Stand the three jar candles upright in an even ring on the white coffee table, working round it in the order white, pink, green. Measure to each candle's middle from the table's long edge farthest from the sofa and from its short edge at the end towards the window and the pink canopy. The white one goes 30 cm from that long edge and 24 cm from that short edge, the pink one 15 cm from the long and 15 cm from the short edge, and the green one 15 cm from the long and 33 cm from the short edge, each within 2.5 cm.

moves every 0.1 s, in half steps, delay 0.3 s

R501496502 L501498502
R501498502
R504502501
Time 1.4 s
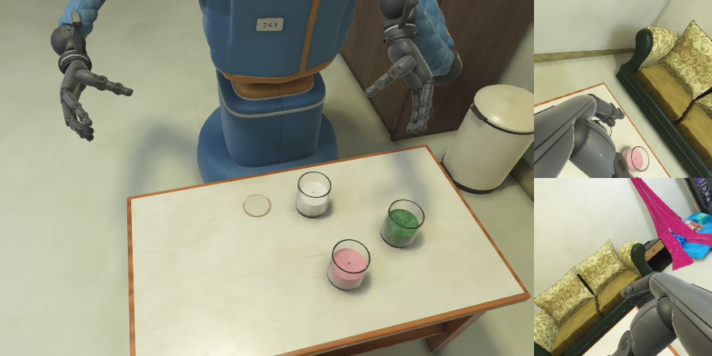C551 R421636403585527455454500411096t517487622i529606624m506607625r482607621e395619523 L564628393448545428416457534096t517513622i529394624m506393625r482393621e614651462

R510508502502498500500
R517514504504494499500e500514494
R526522504504494499500e504524491 Le499502498
R532528504504492499500e505526489
R538534505506490500500e503526486
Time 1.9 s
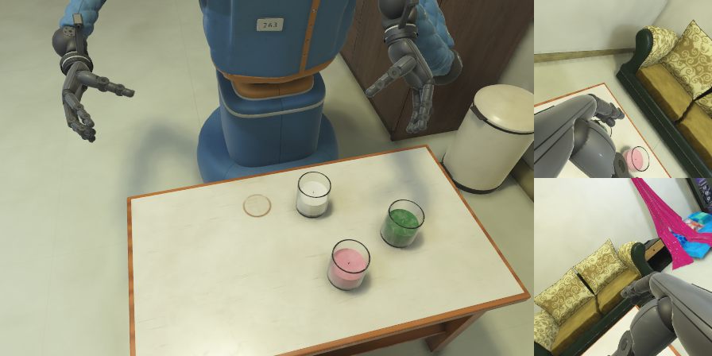C551 R422637403586527457455501411096t517487622i529606623m506607625r482607621e395620522 L564628393448545428416457534096t517513622i529394624m506393625r482393621e615651462

R544542505511488499500e503530486
R552546505513488499500e504532483
R560546507512486501500e508536483
R566548506512486503500e509538480
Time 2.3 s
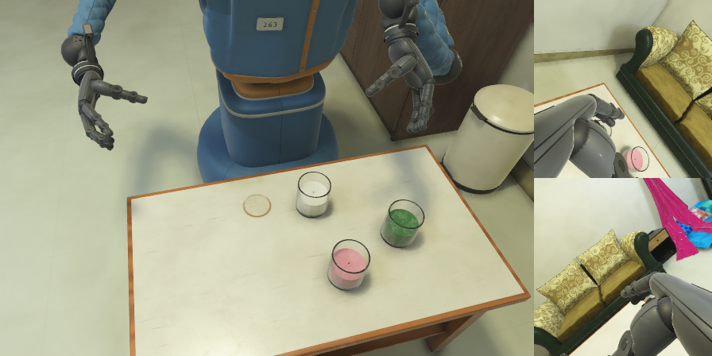C551 R429644404588528463460505408096t517487622i529606623m506607625r482607621e397625521 L564627394448545428416457534096t517513622i529394624m506393625r482393621e614651462

R571550505512484503500e511542474 L500496502
R575552506512484503500e514544470
R579552505513484505500e515546465
R581548506512484509500e517546463
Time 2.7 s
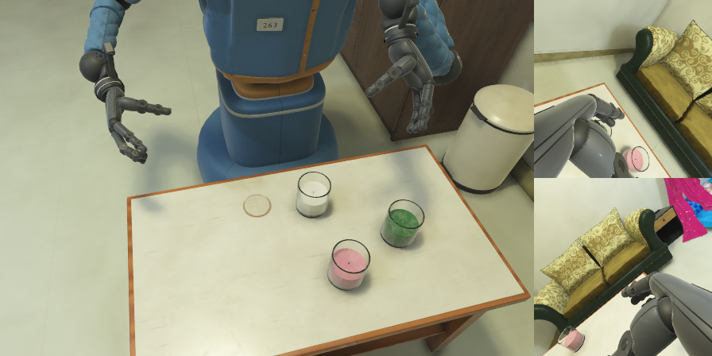C551 R442655405592531475469513406096t517487622i529606623m506607625r482607621e399634518 L564628393448545428416457534096t517513622i529394624m506393625r482393621e614651462

R581544504512484511500e518546461
R581542504511486513500e521546458
R580538501509488515500e525546457
R579532499507490514500e526544453
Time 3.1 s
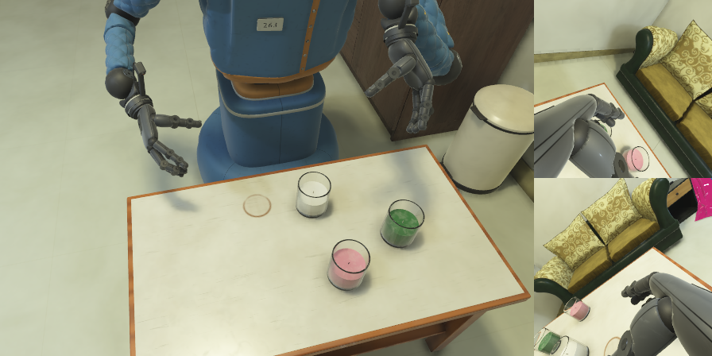C551 R460668406593536489481522404096t517487622i529606623m506607625r482607621e403644511 L564628393448545428416457534096t517513622i529394624m506393625r482393621e614651462

R575526496504490516500e525540450
R572520493502492517500e527538449
R566514492498496518500e527534451
R561506488496498517500e525530450
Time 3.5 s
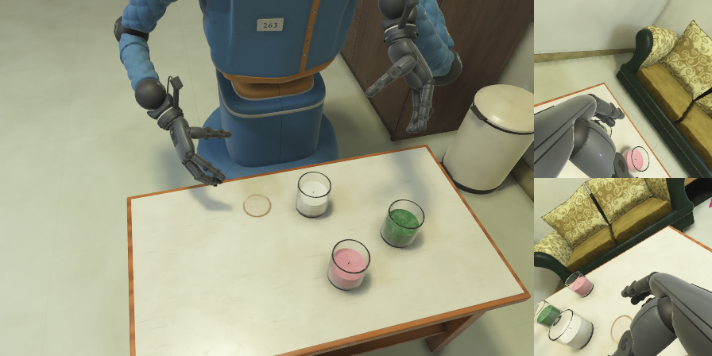C551 R478677407589545501488527405096t517487622i529606623m506607625r482607621e409653502 L564628393448545428416457534096t517513622i529394624m506393625r482393621e614651462

R557500487494500517500e525528450
R551494486492502517500e524524452
R545490484490504514500e524520454
R541484483487506511500e523516456
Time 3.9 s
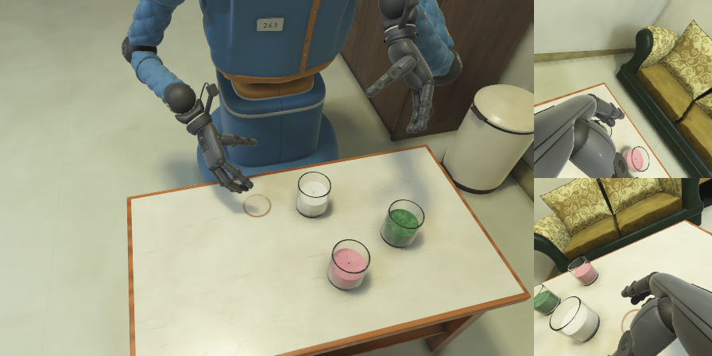C551 R493681404583556505488525404096t517487622i529606623m506607625r482607621e414661492 L564628393448545428416457534096t517513622i529394624m506393625r482393621e614651462

R537482484487506509500e521514458
R532478485488506507500e518512461
R528476486488506507500e517510465
R523478489488506505500e516508469
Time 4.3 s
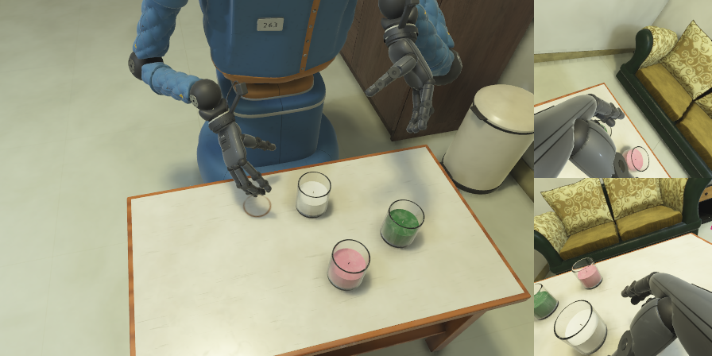C551 R503680401576565497483516403096t517487622i529606623m506607625r482607621e420665482 L564628393448545428416457534096t517513622i529394624m506393625r482393621e614651462

R518480492489506503500e513506474
R514482493491504502500e510504478
R512482495492504500500e509502482
R509488498494502500500e505502487
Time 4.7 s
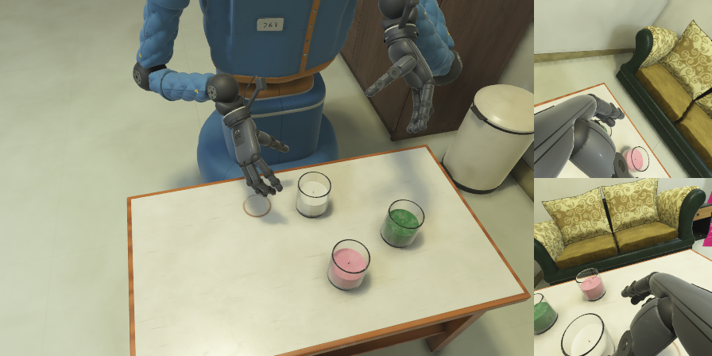C551 R510676397572568488477506403096t517487622i529606623m506607625r482607621e423667475 L564628393448545428416457534096t517513622i529394624m506393625r482393621e614651462

R504492499e504500491
R500496500e503500495
Re500500498
hold
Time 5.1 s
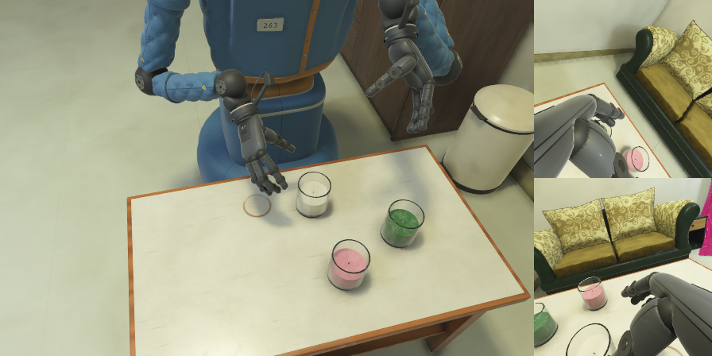C551 R513672395571568481475500403096t517487622i529606623m506607625r482607621e425668471 L564628393448545428416457534096t517513622i529394624m506393625r482393621e614651462

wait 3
R500496502
hold
R500496502
R500496502
hold
hold
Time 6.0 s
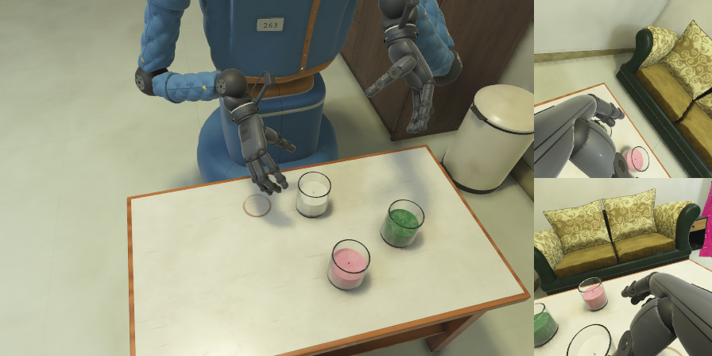C551 R513672395571568481475500403096t517487622i529606623m506607625r482607621e425668471 L564628393448545428416457534096t517513622i529394624m506393625r482393621e614651462

R508506502
R518518502
R533534500
R546548499
R548554498e543512502
R545554495e540510498
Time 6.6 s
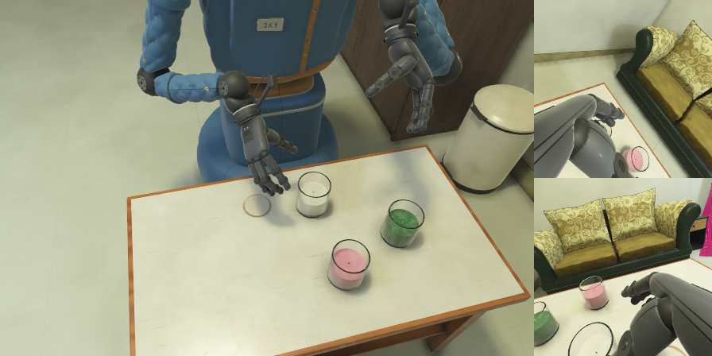C551 R514674395571568482475500403096t517487622i529606623m506607625r482607621e427669472 L564628393448545428416457534096t517513622i529394624m506393625r482393621e614651462

R539546493e536508497
R530536495e530506497
R521526497t500503501i500499501m500499500r500498500e521504497
R513518497t500510503i500495502m500497501e516502496
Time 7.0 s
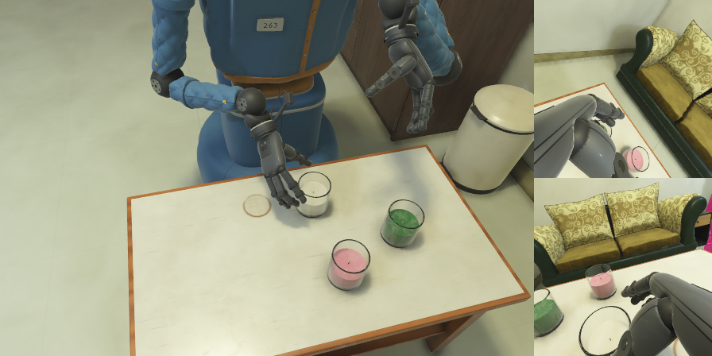C551 R526688394571568482475500403096t517487622i529606623m506607625r482607621e437672473 L564628393448545428416457534096t517513622i529394624m506393625r482393621e614651462

R507508498t500504501i500498501m500498500e511500497
Rt500499500e505500497
Rt500496499i500501500
Rt500501500m500498500r500497500
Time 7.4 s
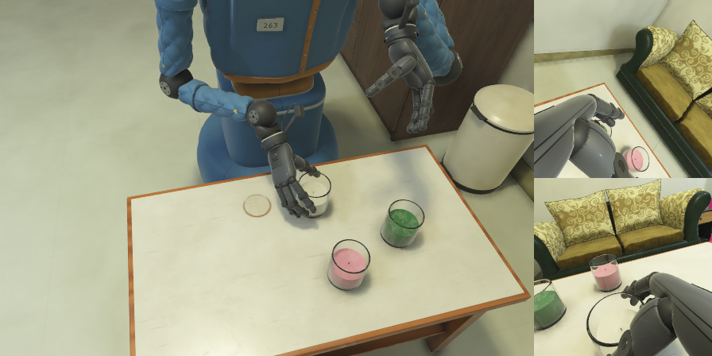C551 R530693393571568482475500403096t517491623i529604624m506606625r482605621e440672473 L564628393448545428416457534096t517513622i529394624m506393625r482393621e614651462

Rm500492500r501491500
Rt500499500m500488500r501488500
Rm500488500r501489500
R500498500t500508502i500494502m500501500r500499500
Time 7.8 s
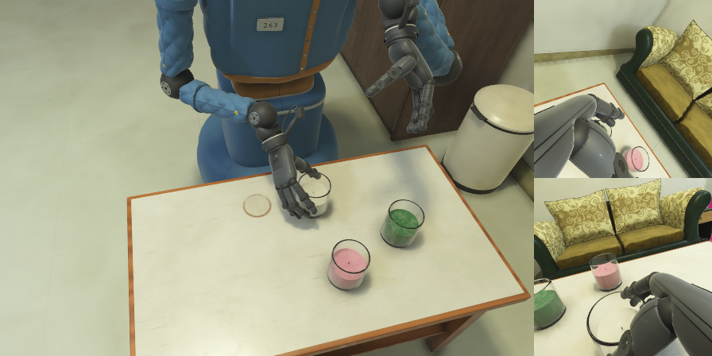C551 R530694393571568482475500403096t517490623i529604624m506604625r482604621e441672473 L564628393448545428416457534096t517513622i529394624m506393625r482393621e614651462

Rt500523504i499486503m500499500
Rt501537503i498479504m500495500
Rt501536501i499479503m500492500
Rt502535499i499479501m500491500r500499500
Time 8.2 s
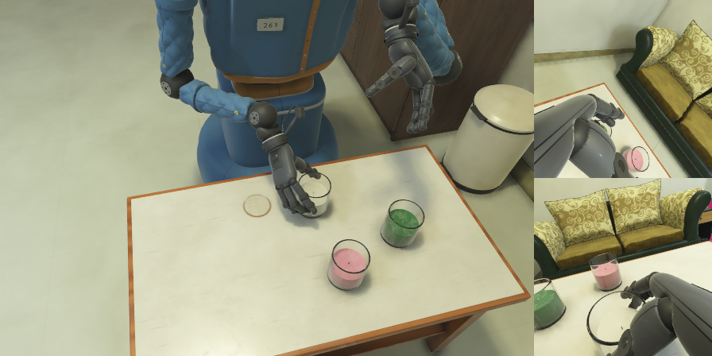C551 R530694393571568481475500403091t517491623i529603624m506593625r483592621e441672473 L564628393448545428416457534096t517513622i529394624m506393625r482393621e614651462

Ri498478500m500490499r500497500
hold
R500496502t503532498i499483501m500489499
R500490502
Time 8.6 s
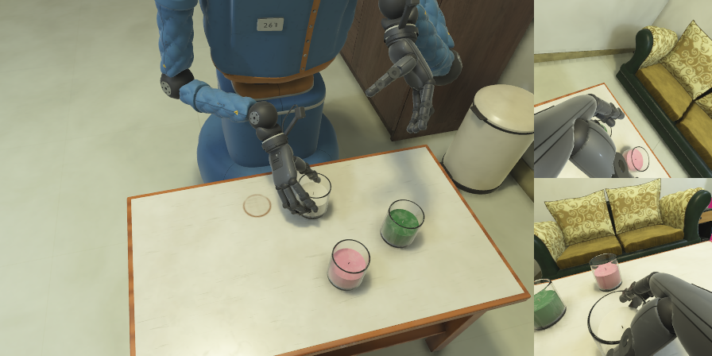C551 R530694393571568482475500403076t516502625i528596626m506593625r483595621e441672473 L564628393448545428416457534096t517513622i529394624m506393625r482393621e614651462

R500476502
R500462502
R500452500
R500450500e504500483
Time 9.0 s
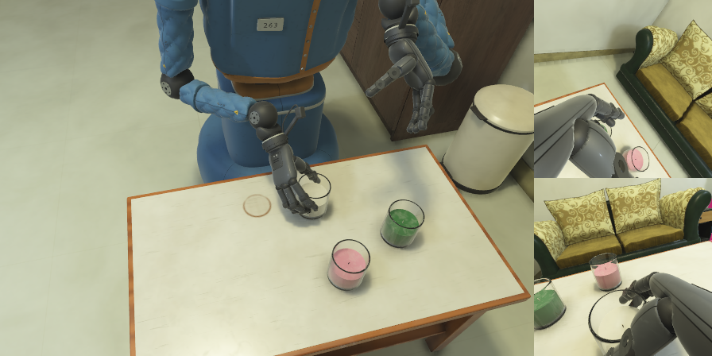C551 R530694393571568482475500403073t516504625i528593625m506594624r483592621e441672473 L564628393448545428416457534096t517513622i529394624m506393625r482393621e614651462

R498466500e501500486
R498486501e502500492
Re501500496
Rt505530499i499483501m500487500
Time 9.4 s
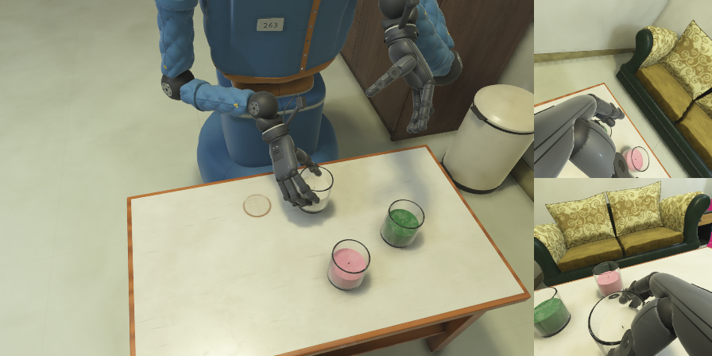C551 R530685393571568482475500403073t515505625i528593626m506594624r483592621e441672472 L564628393448545428416457534096t517513622i529394624m506393625r482393621e614651462

R497494497500502500500 L500492502
R487488486500504500500 L503480503
R472482470500508500500 L510464502e507480479
R454478452500516500500 L514442501e543436461
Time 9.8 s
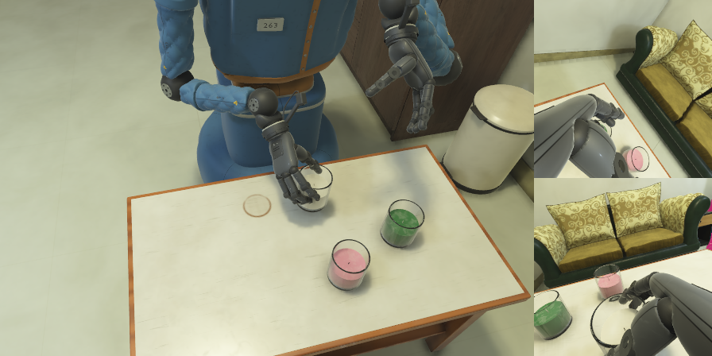C551 R530684393571568482475500403072t515505625i528593626m506594624r483592621e441672471 L564628393448545428416457534096t517513622i529394624m506393625r482393621e614651462

R444478437498522500500 L517428504e575394457
R437480429498524500500 L521430507e571394470
R433484428500526500500 L518442509e551418486
R434490426500526502500 L511458507e531446493
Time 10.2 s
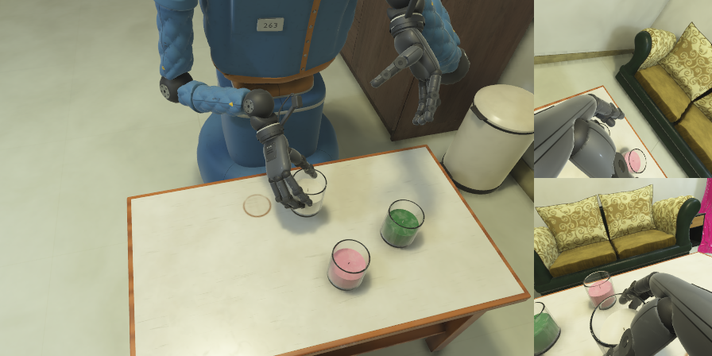C551 R523681384569568475466501406072t516505625i528593626m506594625r483592621e441672468 L567618393448545428416457534096t517513622i529394623m506393625r482393621e623637454

R434492426500526502500 L507470506e517468498
R432498425500526500500 L503484505e508486500
R434500426498526500500
R437506431498526500500e511494466
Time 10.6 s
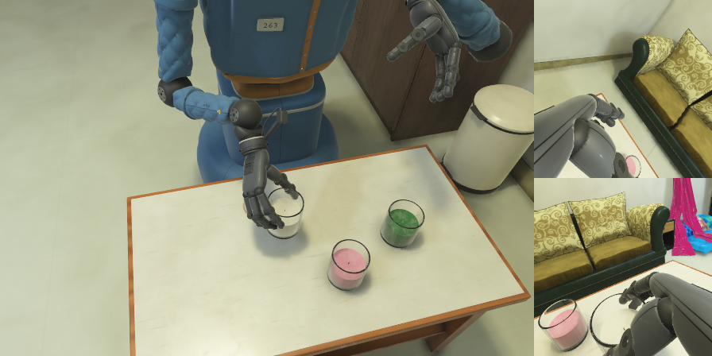C551 R510679369563568464450500413072t516505625i528593626m506594625r483592621e441672463 L570608395448545428416457534096t517513622i529394623m506393625r482393621e630625451

R444512437500524500500e510494467
R453522447500520502500e513494474
R466530463500516502500e502494476
R479536478500512500500e491494479
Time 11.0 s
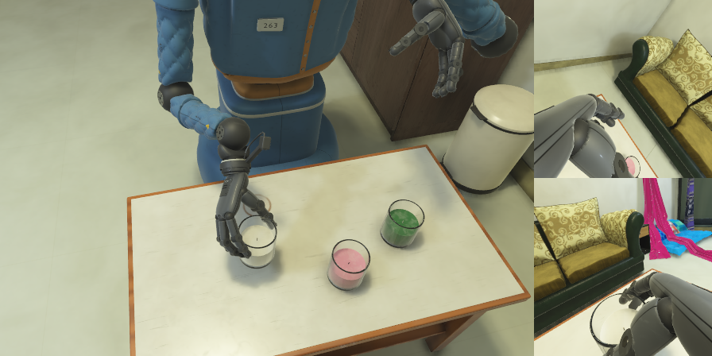C551 R495680352555568452434500425072t516505625i528593626m506594625r483592621e442671456 L571606395448545428416457534096t517513622i529394623m506393625r482393621e631622451

R488534489498508500500i500484501m499488500e497496489
R496526499500506500500e504500499 L500496502
R499516504t502521500i500489501m499491500
R500508502t501506501i500497501m500497500
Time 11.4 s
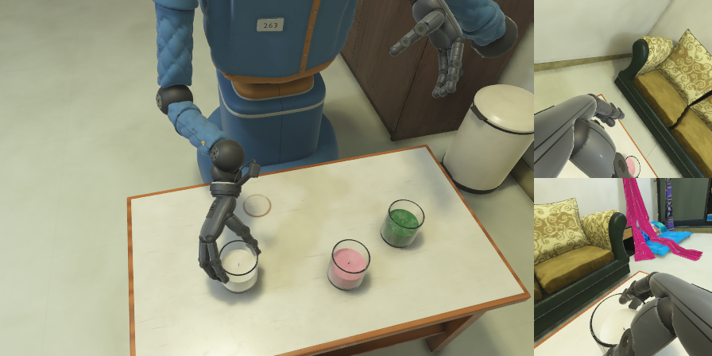C551 R487689342548568445425500434072t516505625i528593626m506594625r483592621e442669451 L571606395448545428416457534096t517513622i529394623m506393625r482393621e631623451

R500504502t500499500i500501500m500501500r500501500
Rt499499500i500501500m500502500r500502500
Rt499499500i500501500m500502500r500503500
Rt499499500i500501501m500502500r500503500
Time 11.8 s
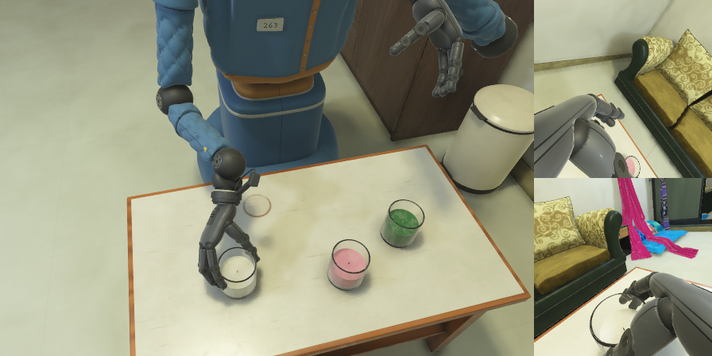C551 R486692342547568444423500436074t517504625i528594626m506594625r483592621e442669451 L571606395448545428416457534096t517513622i529394623m506393625r482393621e631623451

Rt500494499i500504500m500508500r499508500
Rt500489497i501507498m500511499r499509500
Rt501487497i501506498m500508500r499508500
Rt500492498i501506498m500504500r499506500 L500494502
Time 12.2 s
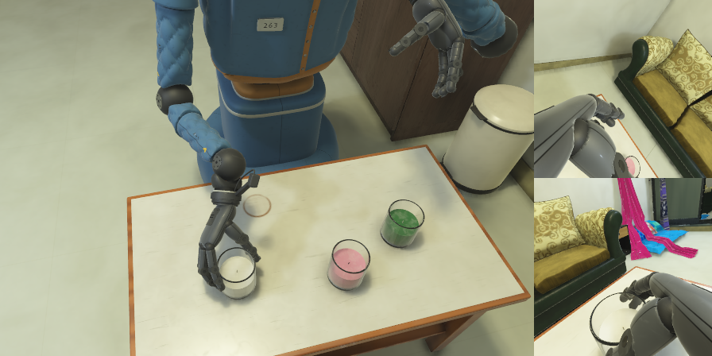C551 R486692342547568444423500436081t517500625i528598625m506596625r483595621e442669451 L571606395448545428416457534096t517513622i529394623m506393625r482393621e631623451

hold
hold
R500494502
R494480507i500499500
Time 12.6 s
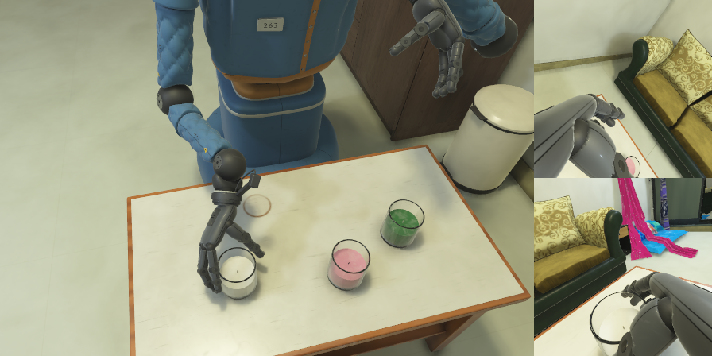C551 R487693342547568444423500436096t517488622i529608623m506607625r482605621e443669451 L571606395448545428416457534096t517513622i529394623m506393625r482393621e631622451

R488460514i500498501
R487436519500496500500i500498501 L497496503
R497418522500492500500e475492492
R528424513500488500500e494490476
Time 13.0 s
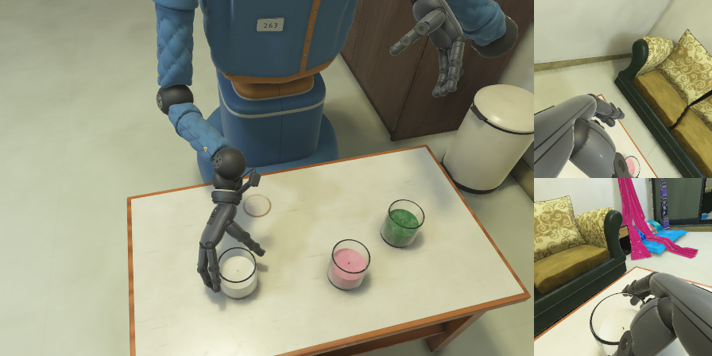C551 R486691342547568444423500436096t517487622i529608623m506607625r482607621e442669452 L571606395448545428416457534096t517513622i529394623m506393625r482393621e631622451

R562442501498484500500e520492462
R585468490500480500500
R594490486500480500500e543490459
R599498498498480500500e527486457 L500496502
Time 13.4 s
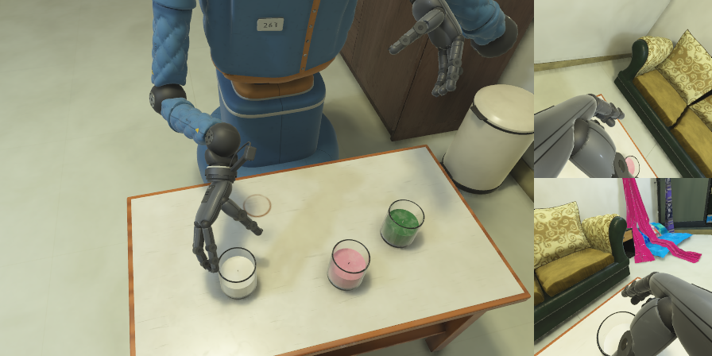C551 R489675346551568448428500430096t517488622i529606623m506607625r482607621e440668448 L570606395448545428416457534096t517513622i529394623m506393625r482393621e630622451

R598500512498480500500e522486462
R593504525500480500500e516486469
R588504534500480500500e518490478
R575512529500484500500e514488477
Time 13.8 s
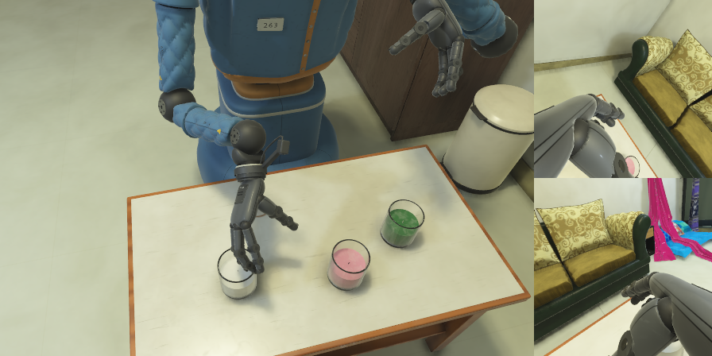C551 R508673344558568455438500421096t517488622i529606623m506607625r482607621e446666441 L570606395448545428416457534096t517513622i529394623m506393625r482393621e630622450

R564520516500488498500e516488477
R542520504500490498500e516492483
R525516500
R511506499500498500500
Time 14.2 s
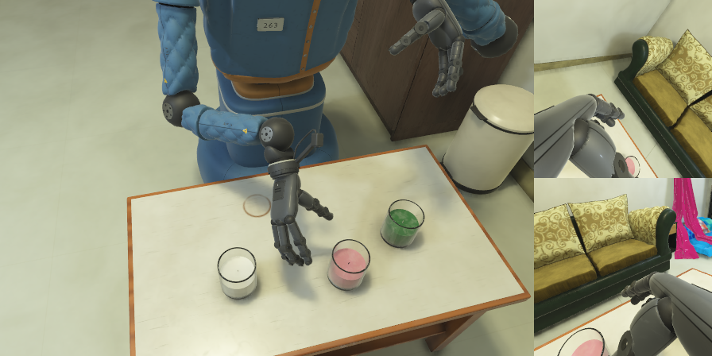C551 R528675351563568463450500413096t517488622i529606623m506607625r482607621e450664436 L571606395448545428416457534096t517513622i529394623m506393625r482393621e630622451

hold
hold
hold
hold
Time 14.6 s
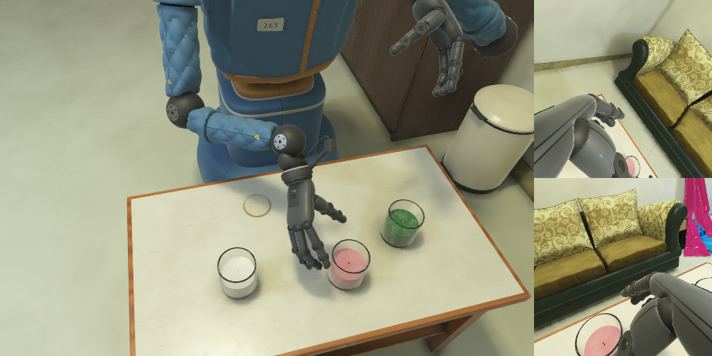C551 R535679351565568466454500411096t517488622i529606623m506607625r482607621e453663434 L571606395448545428416457534096t517513622i529394623m506393625r482393621e630622451

R509510496
R518526492
R528538488
R532544485
R531540485
